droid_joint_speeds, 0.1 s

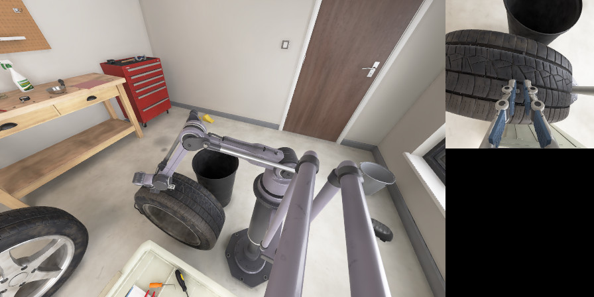R joints -21 72 146 -28 101 -85, 521 76 691, -1 -50 -86, -98 -18 11, 13. Camera 37 403 1396, 33 -69 -64, -90 -43 0

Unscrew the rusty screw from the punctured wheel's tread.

[0.19, 0.19, -0.41, 0.41, 0.45, 1.05, 0.88]
